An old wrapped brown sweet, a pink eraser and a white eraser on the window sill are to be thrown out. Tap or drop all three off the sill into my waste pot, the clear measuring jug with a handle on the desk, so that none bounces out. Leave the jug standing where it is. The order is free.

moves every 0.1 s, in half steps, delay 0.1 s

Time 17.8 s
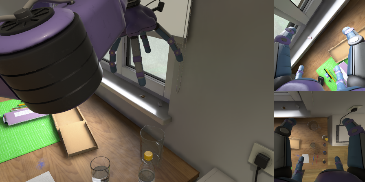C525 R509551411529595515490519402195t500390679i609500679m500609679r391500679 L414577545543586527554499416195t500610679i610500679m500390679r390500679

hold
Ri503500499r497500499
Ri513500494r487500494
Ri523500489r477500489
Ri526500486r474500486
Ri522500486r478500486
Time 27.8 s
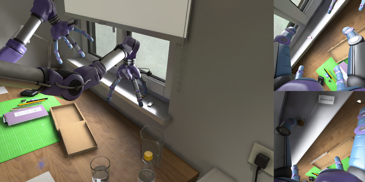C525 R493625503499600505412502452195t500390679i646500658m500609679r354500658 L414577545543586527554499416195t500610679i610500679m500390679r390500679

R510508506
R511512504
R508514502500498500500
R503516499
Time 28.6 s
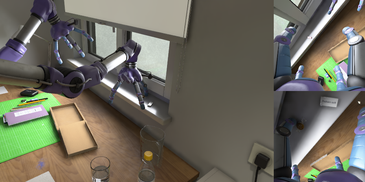C525 R495630504500600505413502451195t500390679i646500658m500609679r354500658 L414577545543586527554499416195t500610679i610500679m500390679r390500679

R482500483500496500500
R476500477
R471500475498498499500
R469500474497498501500 L492500502
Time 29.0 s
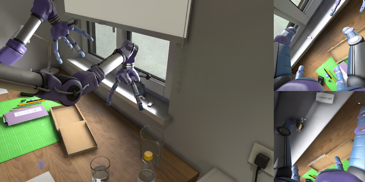C525 R492630500500600505414502449195t500390679i646500658m500609679r354500658 L414577545543586527554499416195t500610679i610500679m500390679r390500679

R471500475497496501500 L482500504503498499500
R478500478 L472502505504494497500
R482498483t500506500m500494500 L463502505506494497500
R494486490497496501500t500512500m500488500 L453502506506492497500
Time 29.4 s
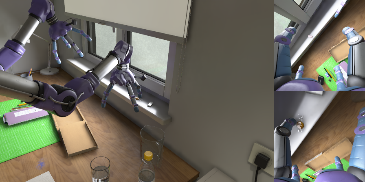C525 R485630494500600504415502447195t500390679i646500658m500609679r354500658 L410577546544585530556500417195t500610679i610500679m500390679r390500679

R502472497499494502500t500512500 L444500506508492498500
R496468511503508504500t500509500m500489500 L438500505508490498500
R484474525503526506500t500506500m500489500 L436500501511490497500
R472482537504538509500t500505500m500489500 L434498500511490497500
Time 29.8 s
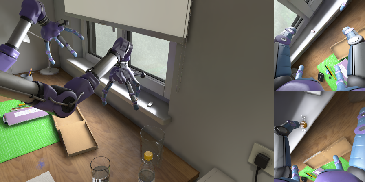C525 R484625495499600505413501450171t500404679i646500658m500595679r354500658 L398577547544582538561504421195t500610679i610500679m500390679r390500679

R471486541505544512500t500505500m500489500 L436498496510492499500
R470488543507546513500t500507500m500489500 L436498492510492499500
R470490543507548513500t500508500m500489500 L435496489510492499500
R468490542507546513500t500508500m500489500 L438494488510492499500
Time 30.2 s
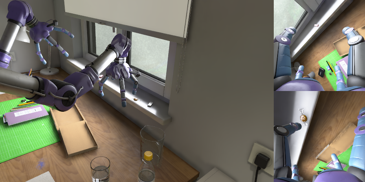C525 R478622504493599510402495480150t500412679i646500658m500582679r354500658 L385576546543577547566509425195t500610679i610500679m500390679r390500679

R469492540505546512500t500508500m500489500 L443496487509492500500
R469492540504546514500t500508500m500488500 L450496486507494499500
R469492540506546515500t500508500m500488500 L459496487505494498500
R469492540505544516500t500508500m500488500 L468496491504496500500
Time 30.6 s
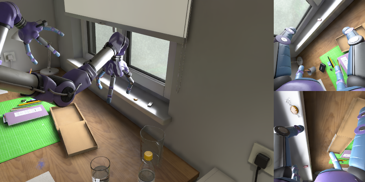C525 R471620512488598516402486513127t500422679i646500658m500568679r354500658 L373575543541574554570513429195t500610679i610500679m500390679r390500679

R470494538503544515500t500508500m500488500 L479498493503498502500
R471492541503546515500t500511500m500488500 L490498497502498501500
R469492540505546516500t500511500m500487500 L497500498
R471492539505544516500t500512500m500487500
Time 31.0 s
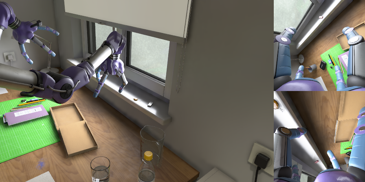C525 R464618521483596523414474544102t500433679i646500658m500555679r354500658 L369575542540572556571514431195t500610679i610500679m500390679r390500679

R470492538503544515500t500512500m500487500
R469490540502546517500t500513500m500487500
R469490540502546517500t500513500m500494500
R471490539502544517500t500513500m500494500
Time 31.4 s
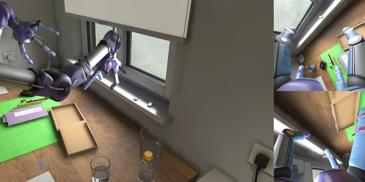C525 R458616529481593531437464569071t500448679i646500658m500540679r354500658 L369575542540573556571514431195t500610679i610500679m500390679r390500679

R471490539502544517500t500513500
R470490538502544517500t500503499m500494498
R469490540502546517500t500509496i496500503m500483493r504500503
R470488538502546517500t500504499i500500499m500495498r500500499
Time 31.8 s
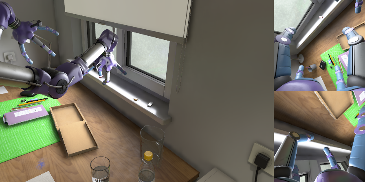C525 R452614538481591538467458584054t500460679i646500658m500534679r354500658 L369575542540573556571514431195t500610679i610500679m500390679r390500679

R470488538502544517500t500511497i496500503m500490496r504500503
R471488536502544517500t500513496i493500505m500487494r507500505
R471490536504544518500t500498501i502500498m500505502r498500498
R471490536504544518500t500495503m500512505
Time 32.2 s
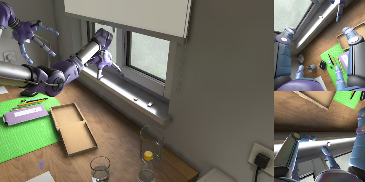C525 R445612546483588544502455589027t500473675i640500662m500520673r360500662 L369575542540573556571514431195t500610679i610500679m500390679r390500679

R473492536504544518500t500492504i505500496r495500496
R473494536503544520500
R474496534503544520500i501500500r499500500
R476498535504544521500i501500499r499500499
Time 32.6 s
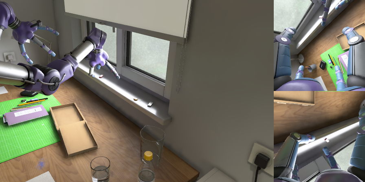C525 R440610553486585551536457583049t500465679i645500658m500534679r355500658 L369575542540573556571514431195t500610679i610500679m500390679r390500679

R476500535504542521500
R482504533504542521500
R482504533506542522500
R486508533507544520500
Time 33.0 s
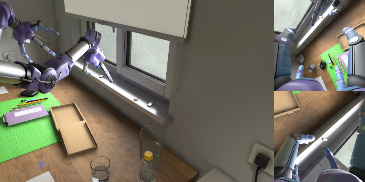C525 R435610561490582557566463565050t500465679i645500657m500535679r355500657 L369575542540573556571514431195t500610679i610500679m500390679r390500679

R488512534509542521500
R492514535509542521500
R497516535511542522500
R501520535513542521500
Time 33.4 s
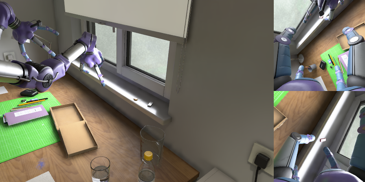C525 R434613568496577563588472540050t500465679i646500657m500535679r354500657 L369575542540573556571514431195t500610679i610500679m500390679r390500679

R504524534513542521500
R510526535516540520500
R514528537520540518500
R522532535523538517500
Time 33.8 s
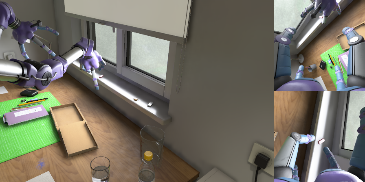C525 R435617576504571571598485509050t500465679i646500657m500535679r354500657 L369575542540573556571514431195t500610679i610500679m500390679r390500679

R525532532525536516500
R530530528526532515500
R525526521524526511500
R517516511515514506500
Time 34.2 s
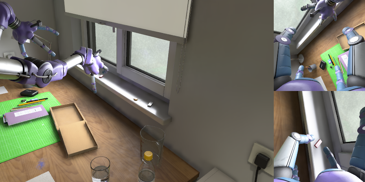C525 R441623583515559579599498483050t500465679i646500657m500535679r354500657 L369575542540573556571514431195t500610679i610500679m500390679r390500679

hold
hold
hold
R503508499503500499500
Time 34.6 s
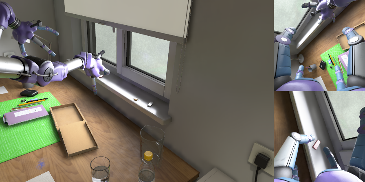C525 R442624584517556581598500479050t500465679i646500657m500535679r354500657 L369575542540573556571514431195t500610679i610500679m500390679r390500679

R503516499
R504524497503500499500
R503522499504500497500
R503522499505500498500
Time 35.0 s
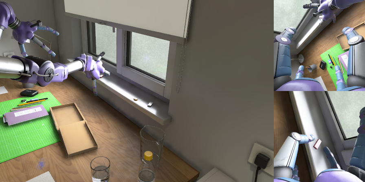C525 R443628584518554583598500479050t500465679i646500657m500535679r354500657 L369575542540573556571514431195t500610679i610500679m500390679r390500679

R500520500
R500512500503500499500
hold
hold
